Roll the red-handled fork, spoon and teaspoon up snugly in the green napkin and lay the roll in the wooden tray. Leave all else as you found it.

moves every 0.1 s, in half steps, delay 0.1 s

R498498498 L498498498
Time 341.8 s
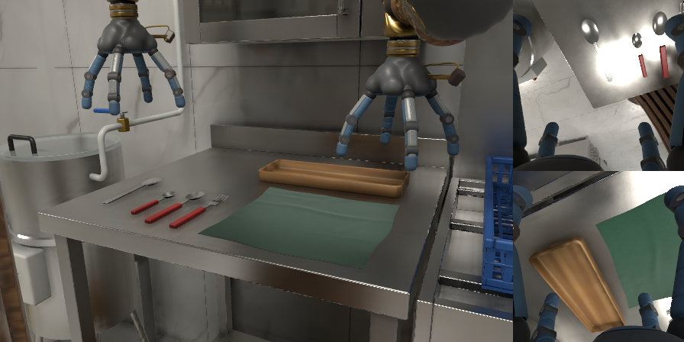C516 R570552466500600500400500507195t500390679i609500679m500609679r391500679e549487363 L428529502500600500600500493195t500610679i610500679m500390679r390500679e440466399

Li503500499r497500499
Li513500495r487500495
Li523500489r477500489
Li529500483r471500483
Li522500484r478500484
Li512500491r488500491
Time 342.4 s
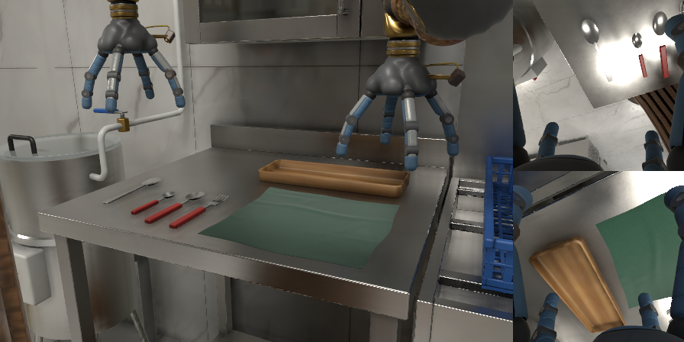C516 R570552466500600500400500507195t500390679i609500679m500609679r391500679e549487363 L428529502500600500600500493195t500610679i633500668m500390679r367500668e440466399

Li505500496r495500496
hold
Li504500496r496500496
Ri503500499r497500499 Li502500498r498500498
Ri513500494r487500494
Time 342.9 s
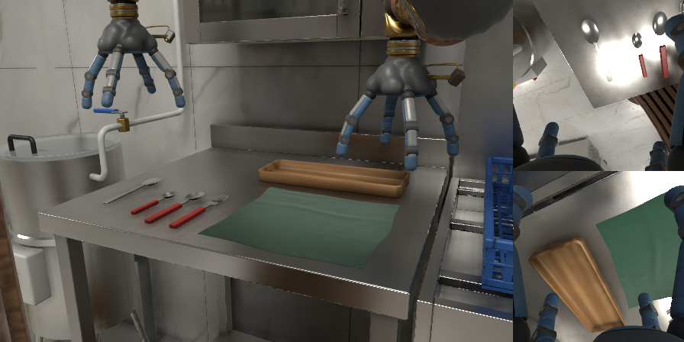C516 R570552466500600500400500507195t500390679i609500679m500609679r391500679e549487363 L428529502500600500600500493195t500610679i645500659m500390679r355500659e440466399

Ri523500489r477500489
Ri526500486r474500486
Ri521500486r479500486
Ri514500489r486500489
Ri505500495r495500495
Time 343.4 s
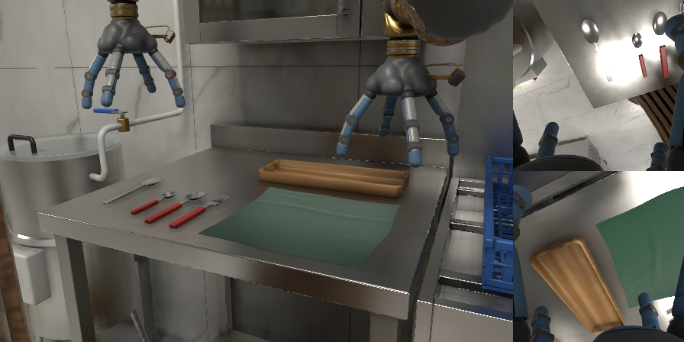C516 R570552466500600500400500507195t500390679i640500663m500609679r360500663e549487363 L428529502500600500600500493195t500610679i646500658m500390679r354500658e440466399

Ri508500493r492500493
Ri506500495r494500495 Lt500499500m500501500
R484498500502500500500t500506500m500494500 L495500494500508500500t500494500m500506500
R462498502504500500500t500512500m500489500 L493504493500522500500t500488500m500512500
R442500504504500500500t500512500m500489500 L491508489500538500500t500489500m500512500
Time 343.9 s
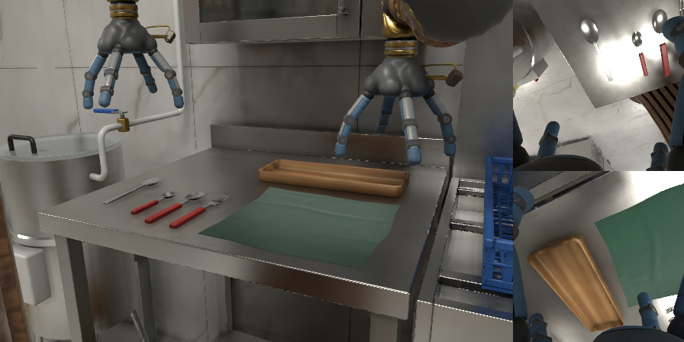C516 R568552466500600501400500507191t500394679i646500658m500605679r354500658e548488363 L428529502500600500599500488191t500605679i646500658m500395679r354500658e439466398

R432502506506500499500t500509500m500489500 L488510485500550500500t500491500m500511500
R428502508506500499500t500506500m500489500 L490510483500558498500t500494500m500511500
R430502508506500499500t500504500m500489500 L488512483500562498500t500495500m500511500
R428504508506500499500t500505500m500489500 L488512483500564500500t500495500m500511500
R428504508506500499500t500507500m500489500 L488514483500564500500t500493500m500511500e477526493
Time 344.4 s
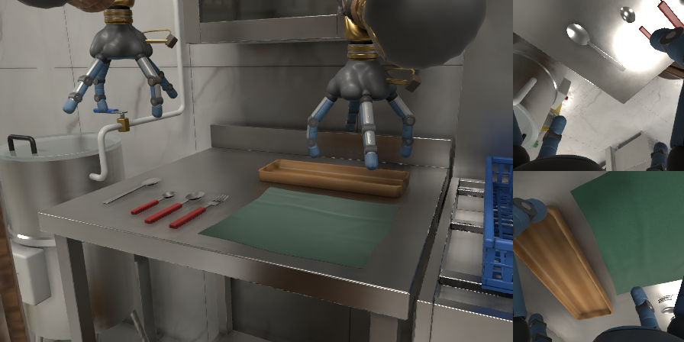C516 R549553469500600506400500507159t500408679i646500657m500587679r354500657e540494361 L426533499500600500579500439158t500591679i646500658m500413679r354500658e434474395

R428502508506500499500t500508500m500489500 L490512483500562500500t500492500m500511500
R430502508506500499500t500508500m500489500 L490512483498562500500t500492500m500511500
R428504506506500499500t500508500m500489500 L488514483498562500500t500492500m500512500
R428504508506500501500t500508500m500489500e474512501 L486514483500562498500t500492500m500512500
R428502508506498501500t500508500m500488500 L488512483500562498500t500492500m500512500
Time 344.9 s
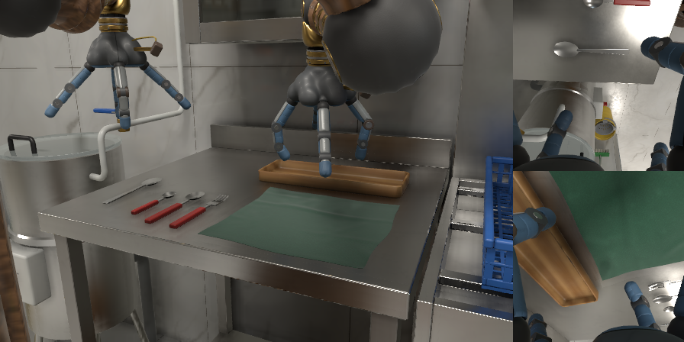C516 R528555472501599512400500508127t500422679i646500657m500569679r354500657e528500360 L423537494500600500524500403126t500578679i646500658m500433679r354500658e424485391

R428502506506498499500t500508500m500488500 L488512483500564500500t500492500m500512500
R436502505506500499500t500508500m500488500 L488514481500564500500t500492500m500512500e471522495
R448502506504500500500t500511500m500487500 L488514483498562498500t500489500m500512500
R466500504504500500500t500512500m500487500 L490512483498562498500t500488500m500513498
R484500500t500512500m500487500 L488512483500562500500t500488500m500513493
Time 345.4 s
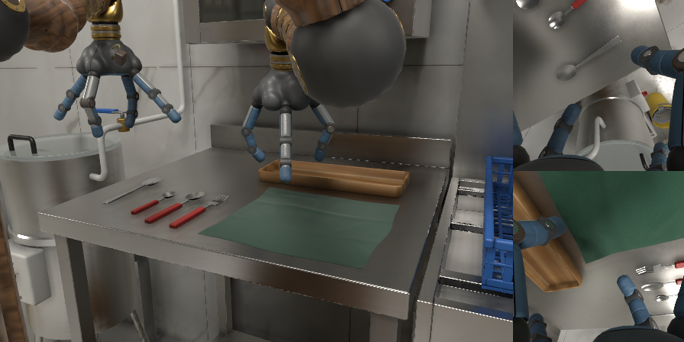C516 R513555474501599517400500507093t500437679i646500657m500550679r354500657e521504360 L420541490500600499463499407092t500562679i646500658m500451679r354500658e414492388

Rt500513500m500487500 L488512483500562500500t500487500m500512489
Rt500513499m500487499 L490512483500564498500t500487499m500511486
Rt500513499m500486499 L490512483500564498500t500487494m500511491e471518495
Rt500513500m500487500 L488512483500562500500t500487488m500511495e475516495
Rt500512500m500495500 L488512483500562500500t500489488m500509499e471514495
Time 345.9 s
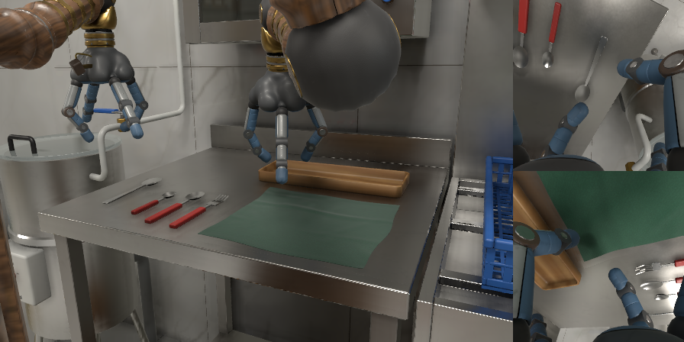C516 R513556474501598517400500507056t500456679i646500657m500532679r354500657e520504360 L418544486500600500419499441056t500543675i646500658m500468664r354500658e406498386

Rt500512500m500495500 L488512485500562500500t500488490e469512495
Rt500512500 L488512485500562498500t500490495e472512497
Rt500502499i499500500m500494498r501500500 L488512483500564498500e473512497
Rt500508495i497500503m500483492r503500503 L490510485500564500500t500496499
Rt500504500i500500499m500499500r500500499 L490510485500562500500t500502501m500501499
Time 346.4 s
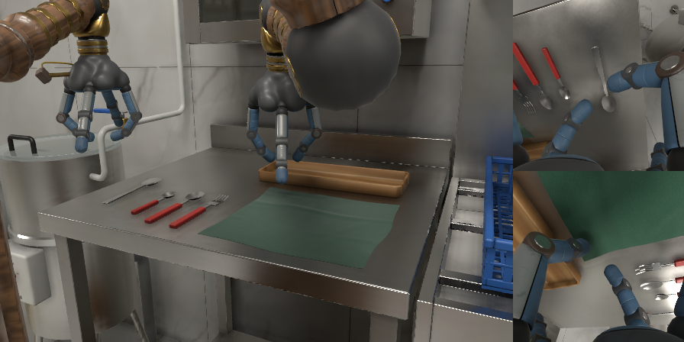C516 R513556474501598517400500507033t500471678i645500658m500523678r355500658e520504360 L415548482499600500400499499033t500527663i646500658m500475663r354500658e397502383

Rt500507498i498500502m500494497r502500502 L490512485500562500500t500504500i497500503m500507495r503500503
Rt500512495i495500504m500486492r505500504 L488510485500564498500t500497500i500500499m500500499r500500499
Rt500499502i503500497m500506503r497500497 L490508487500564498500m500498501
Rt500499501i504500496m500501501r496500496 L493508489500562500500
Rt500493504i507500494m500514506r493500494 L493508489500562500500i503500497r497500497
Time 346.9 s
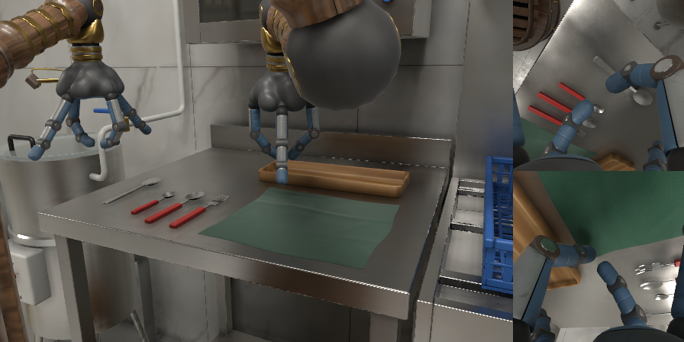C516 R513556474501598517400500507016t500480676i639500663m500515675r361500663e521504360 L414551479500600500418500557029t500525663i642500661m500476662r358500661e389505381

Rt500497502m500508503 L493506491500564498500i503500497r497500497e492504499
Ri505500496r495500496 L493504491500564500500i503500497r497500497
Ri503500497r497500497 L495504491500562500500
L493504495500562500500i503500497r497500497
Ri501500499r499500499 L496502496500562500500i503500497r497500497
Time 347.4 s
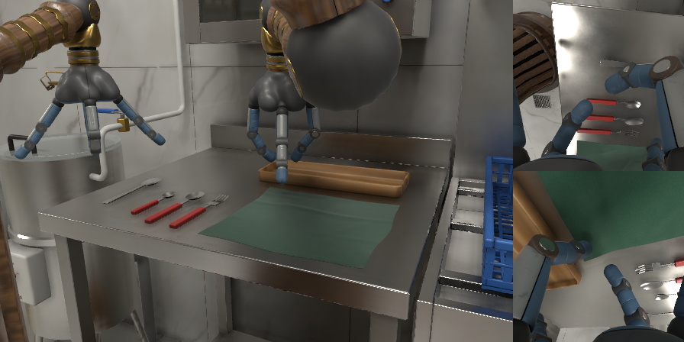C516 R513556474501598517400500507030t500475679i645500658m500525679r355500658e521504360 L412553477499600500472500596029t500524663i639500663m500476663r361500663e384507379

L496500496500554500500i503500498r497500498
L498500496500538498500
L498500496500528498500i505500496r495500496
L498498498500526500500i505500495r495500495
L498498498500524500500i504500496r496500496e491498509
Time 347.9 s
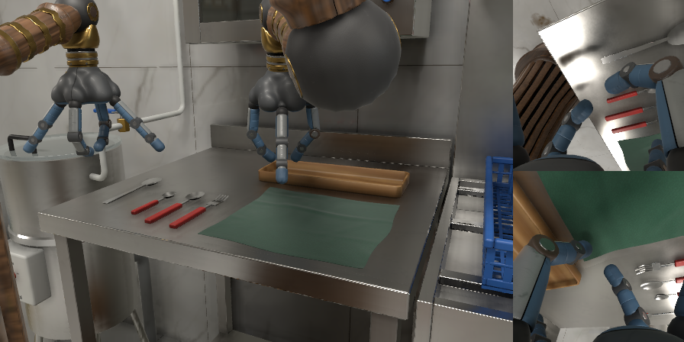C516 R513556474501598517400500507030t500475679i646500657m500525679r354500657e521504360 L412553477500600500508500600029t500524663i643500661m500476663r357500661e382507380

L498498500500520500500i503500497r497500497e479500514
L496498500500514500500i503500497r497500497e474500515
L498498498500510500500e474500515
L498498498500508498500e474500515
L498498498500508498500i503500497r497500497e474500515
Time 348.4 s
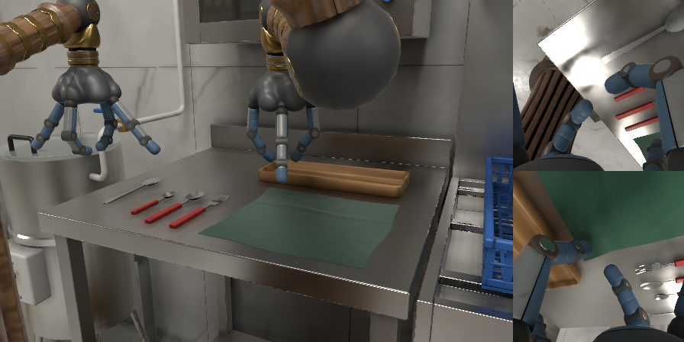C516 R513556474501598517400500507030t500475679i646500657m500525679r354500657e521504360 L412553477499600500524500597029t500524663i641500662m500476663r359500662e376507382

L498498496500510500500i503500497r497500497e472500515
L498500496500510500500i503500497r497500497e472498515
L500498498500510498500i503500497r494500494e474498517
L500498500500510498500i503500497e472496519
L498500498500510498500e470496517
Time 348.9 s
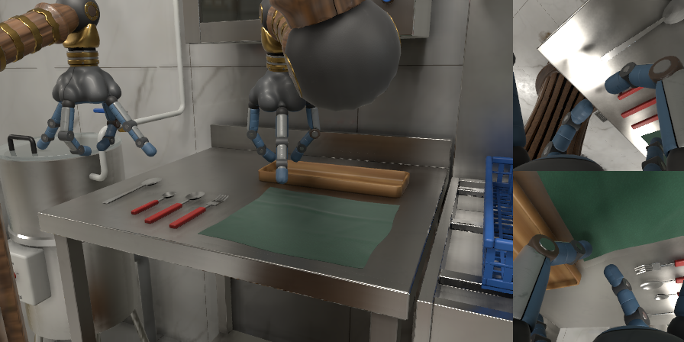C516 R513556474501598517400500507030t500475679i646500657m500525679r354500657e521504360 L412553477499600500533500594029t500524663i638500665m500476663r360500663e367507386

L498498498500510498500i505500496e472496519
L500498498500510500500e472496519
L498500496500510500500i506500495e470494519
L498498496500512498500i505500496e462490524
L498498498500516498500i504500496e453486533
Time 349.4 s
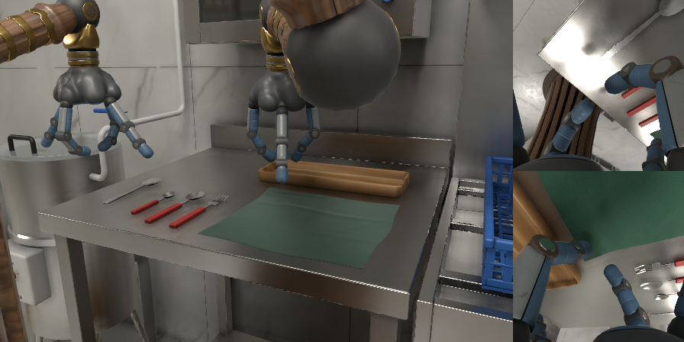C516 R513556474501598517400500507030t500475679i646500657m500525679r354500657e521504360 L412553477499600500542500591029t500524663i642500661m500476663r360500663e361507389

L496500498500520500500e448484538
L496500498500520500500e448482540
L498498498498518498500e450478540
L500498498498520498500e450474542
L500498498500522498500e443468549
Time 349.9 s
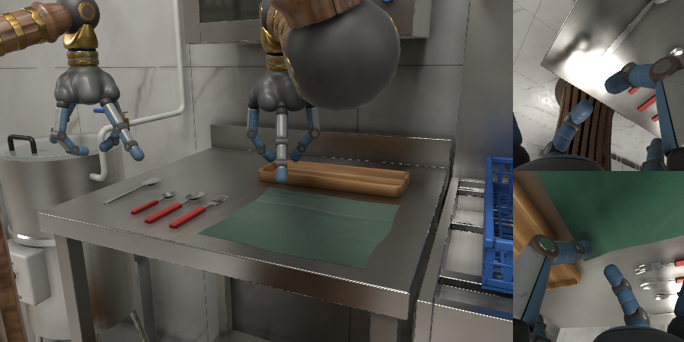C516 R513556474501598517400500507030t500475679i646500657m500525679r354500657e521504359 L412553477499600500559501580029t500524663i645500658m500476663r360500663e344501400

L498498496500522498500e442464553
L496498496498514498500
L498498498498506498500
hold
hold
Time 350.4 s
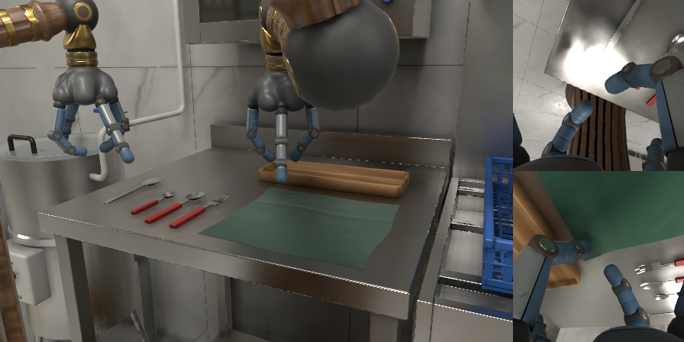C516 R512556474501598517400500507030t500475679i646500657m500525679r354500657e521504359 L412553477500600499568501573029t500524663i645500658m500476663r360500663e336497406

hold
L498498498
R498496496 L498496496
hold
hold
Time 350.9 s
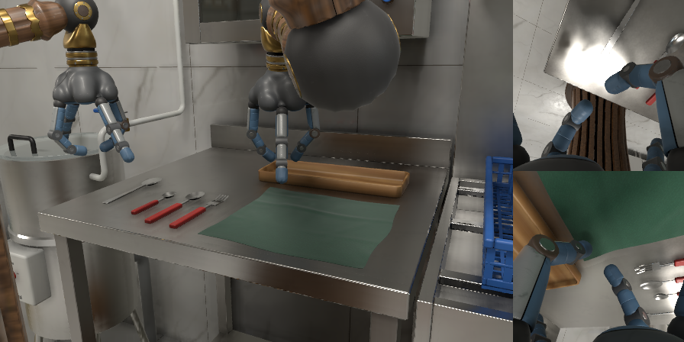C516 R513555474501598517400500507030t500475679i646500657m500525679r354500657e521504359 L412553476500600499568501573029t500524663i645500658m500476663r360500663e337497406

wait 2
L498498498
Re509504507 Le497502510
hold
R498496496e509512509 Le497512510
Re509518511 Le499516512
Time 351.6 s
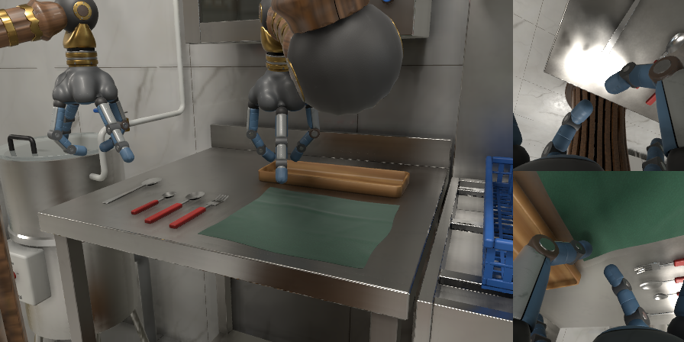C516 R513555474501598517400500507030t500475679i646500657m500525679r354500657e522506360 L412553476500600499568500573029t500524663i645500658m500476663r360500663e336498407

Re511520513 Le499520512
Re511520513 Le500518514
Re512522515 Le500522514
Re514526517 Le500524516
Re516528516 Le500526518
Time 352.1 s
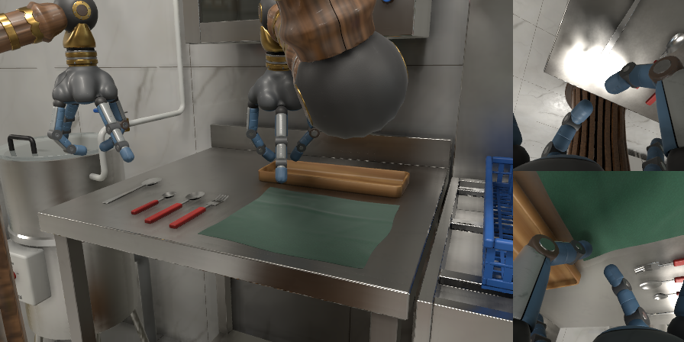C516 R513555474501598517400500507030t500475679i646500657m500525679r354500657e524513362 L412553476500600500568500573029t500524663i645500658m500476663r360500663e335505409

Re516528518 L498496498e500528518
Re516528518 L498496498e500528520
Re516528520 Le500528520
Re516528520 Le500528520
Re516528520 Le500526520
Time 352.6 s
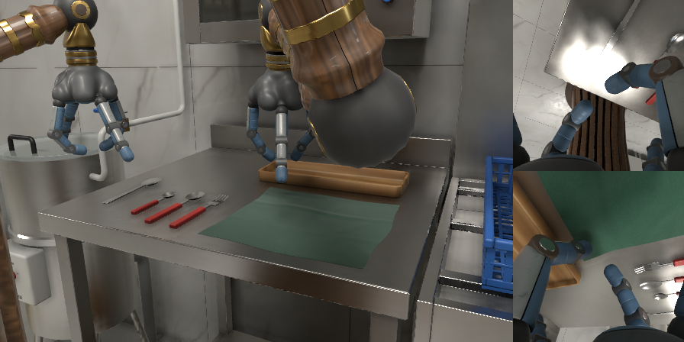C516 R512555474501598517400500507030t500475679i646500657m500525679r354500657e527520364 L412553476500600500568500573029t500524663i645500658m500476663r360500663e335512412

Re516526520 Le498524522
Re517526522 Le491516529
Re517526522 Le480508538
Re517526522 Le477502543
Re517526524 L498500498500500500500e478500541
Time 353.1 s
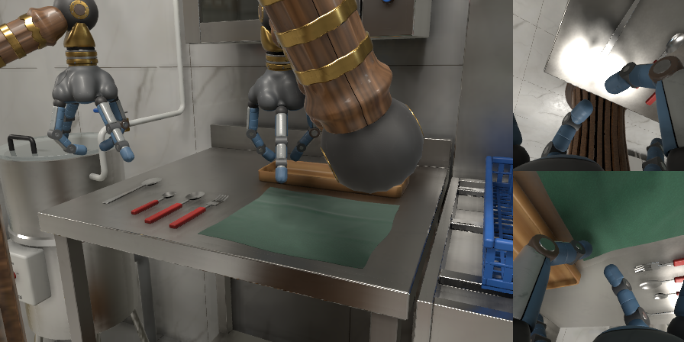C516 R513555474501598517400500507030t500475679i646500657m500525679r354500657e532530369 L412553476500600500568500573029t500524663i645500658m500476663r360500663e331518421

Re517526524 Le482502538
Re517526524 Le484504536
Re517524524 Le488506534
Re527516525 Le489506531
Re539508524 Le491506527
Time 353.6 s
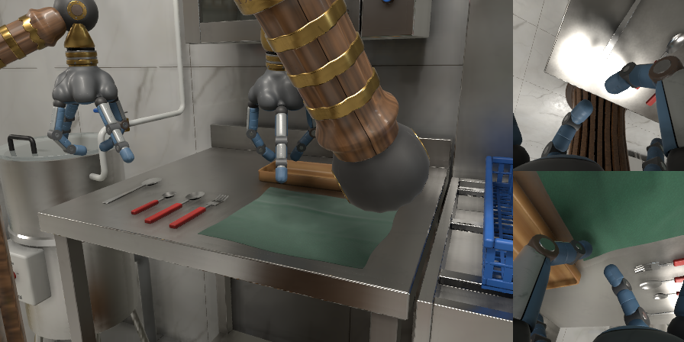C516 R512555474501598517400500507030t500475679i646500657m500525679r354500657e535536373 L412553476500600500568500573029t500524663i645500658m500476663r360500663e327519429

Re536502520 Le495504523
R500500498e530498517 Le496502519
Re526498513 L498500498e496500517
R498500498 Le497502512
Re513498511
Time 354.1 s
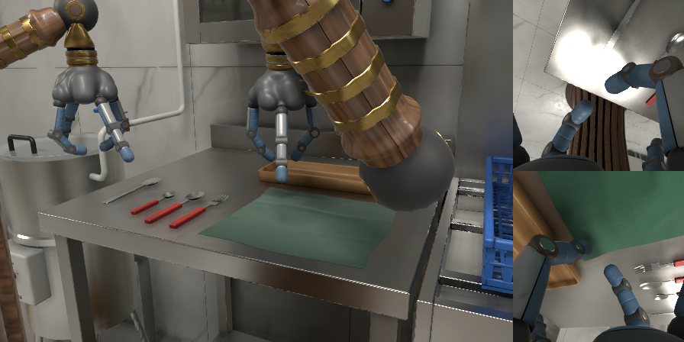C516 R513555474502598517400500507030t500475679i646500657m500525679r354500657e545538378 L412553476500600500568500573029t500524663i645500658m500476663r360500663e325521435

hold
hold
hold
hold
B500500497
B499499486
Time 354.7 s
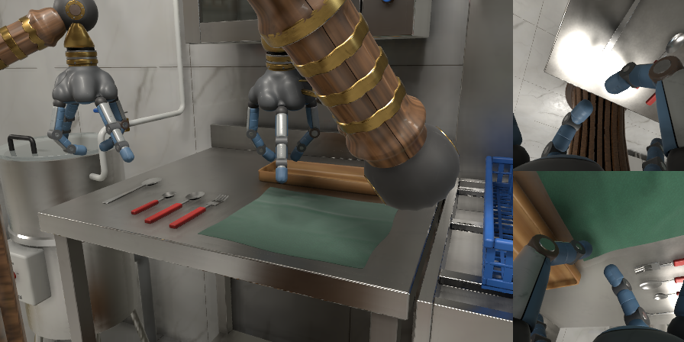C516 R513555474501598517400500507030t500475679i646500657m500525679r354500657e546537378 L412553476500600500568500573029t500524663i645500658m500476663r360500663e325521435

B498497470
B497496455
B496495444
B495494436
B495494433
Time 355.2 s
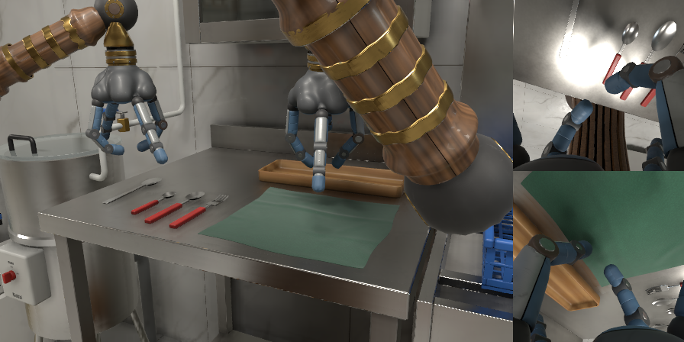C516 R536555456504599517403500523030t500475679i646500657m500525679r354500657e553537360 L436553474500600500579500562029t500524663i645500658m500476663r360500663e341521445

B496494434
B496495440
B497496449
B497497462
B498498477
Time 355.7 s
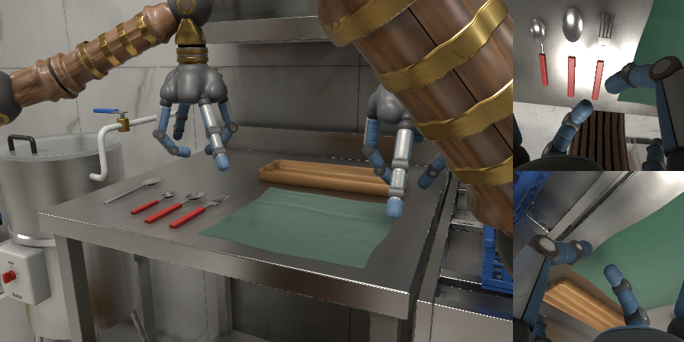C516 R564555424507598516410500544030t500475679i646500657m500525679r354500657e558537325 L471553463499600500590501543029t500524663i645500658m500476663r360500663e373521457

hold
L496500500
hold
hold
hold
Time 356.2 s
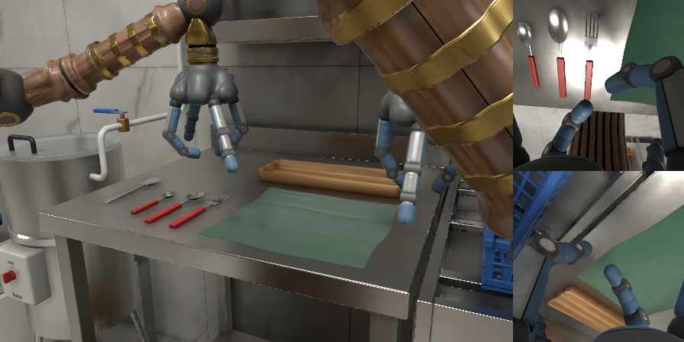C516 R566555420508598515411500546030t500475679i646500657m500525679r354500657e559537318 L475553462500600500591500540029t500524663i645500658m500476663r360500663e378521459

hold
hold
hold
R498498498e508494497 L490498501500488500500e493490507
R498500496e513490490 L484498504500474500500e482478516
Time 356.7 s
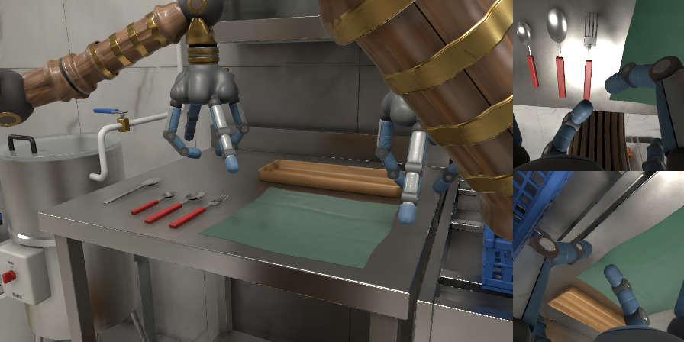C516 R566555420508598515411500546030t500475679i646500657m500525679r354500657e559537318 L475553462500600500591500541029t500524663i645500658m500476663r360500663e378521459

R495500492502500498500e513488489 L479498506500460500500e469464526
R495500492e513490487 L473498509500450500500e461454531
R497500494502500500500e515488488 L469498510500444498500e457446531
R497500494502500500500e515488486 L469500512500440498500e455442531
R497500492502500500500e512488485 L469500512500440500500e459438531
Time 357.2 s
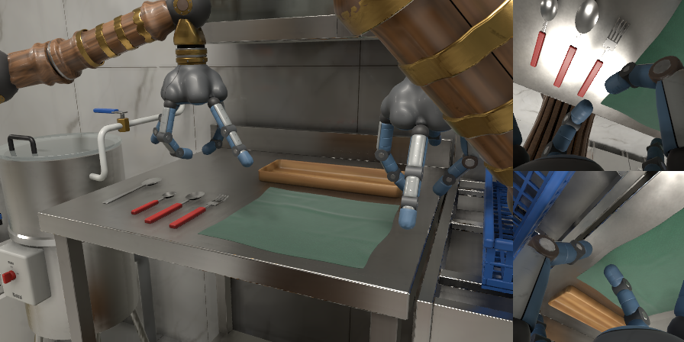C516 R566556419509598517411500546030t500475679i646500657m500525679r354500657e562535315 L468553464500600500564500577029t500524663i645500658m500476663r360500663e369511465

R495500492502500500500e512488485 L469500510498442500500e461434529
R497500490502500500500e512488485 L469500510498440500500e460438523
R495502491504500498500e510488483 L467502510500440500500e465464510
R497502490e512488483 L469506510500442500500e468474506
R497502490502500500500e512486485 L469508510498442500500e470490497
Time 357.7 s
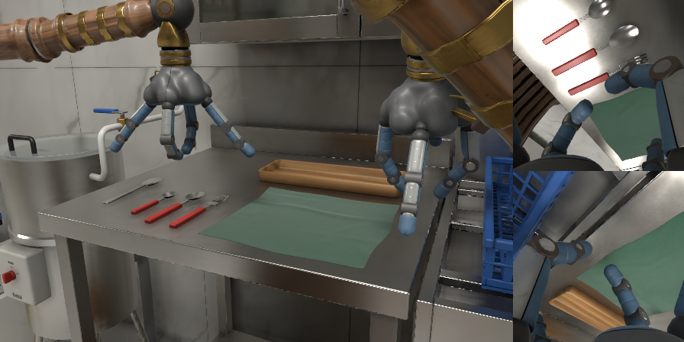C516 R566557417511598519411500546030t500475679i646500657m500525679r354500657e565532309 L460554467500600500511500599029t500524663i646500658m500476663r360500663e358496471

R497500492502500500500e513486487 L469510510498440500500e472512487
R497500492e513486487 L469512510500440500500
R497502492502500500500e515484488 L469514510500442500500
R497502492502500500500e515484486 L471516509500442500500e474512487
R497500494502500500500e515484488 L469518510500440500500e473492495
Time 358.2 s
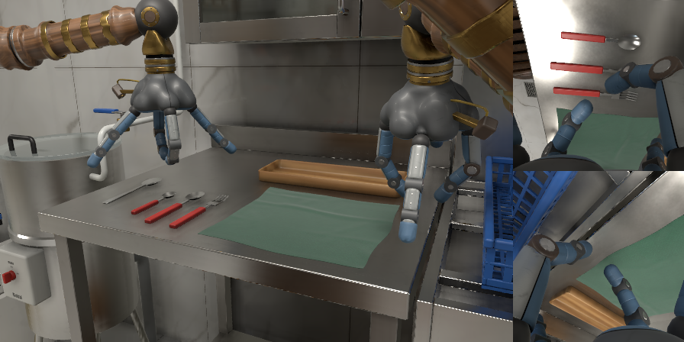C516 R565558415511597521412500547030t500475679i646500657m500525679r354500657e568528304 L452558470500600499455501589029t500524663i646500658m500476663r360500663e349499468

R497500494502500498500e515482490 L469516510502440500500e477504489
R497500494e515482490 L471516509500444502500e480524482
R497500494502500500500e513482492 L475514507500452500500
Re507490493 L481512506500462500500
R497500494 L486508504500474500500
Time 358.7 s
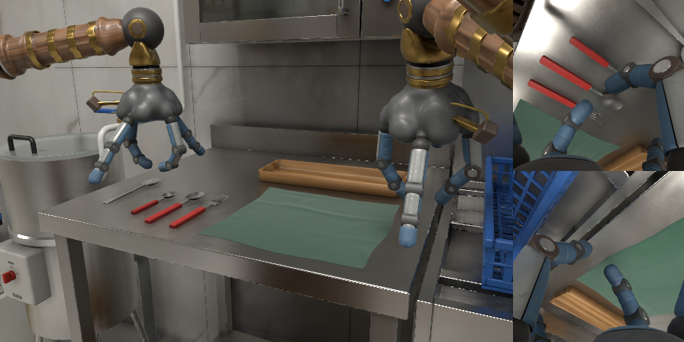C516 R565558414512597523412500547030t500475679i646500657m500525679r354500657e572523300 L444563473500600500415500552029t500524663i646500658m500476663r360500663e341504462

L492504501500486502500
hold
hold
hold
L496514500
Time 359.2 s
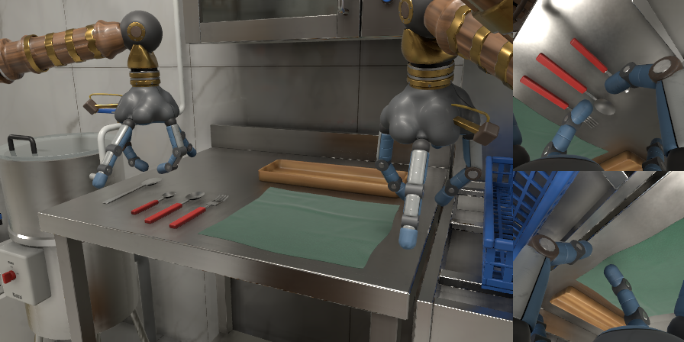C516 R565558413512597523412500547030t500475679i646500657m500525679r354500657e571523300 L443563474499600500411500546029t500524663i646500658m500476663r360500663e341505462

L496534500
L496552502
L496562502502498498500
L496560502
L496552500
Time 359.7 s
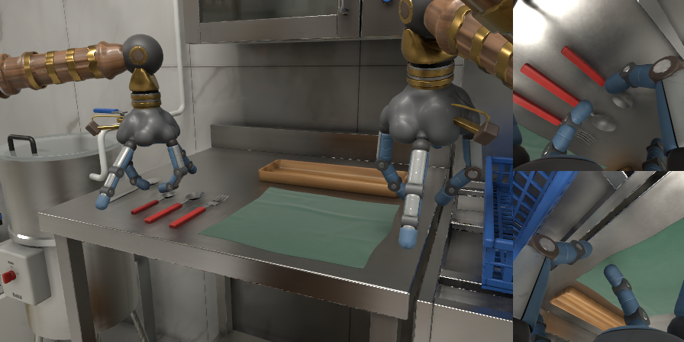C516 R565558413512597523412500547030t500475679i646500657m500525679r354500657e571523300 L443576474500600500411500546029t500524663i646500658m500476663r360500663e340510458

L498542498500500500500
L498530498
L498518500
hold
Lt500501500m500498503
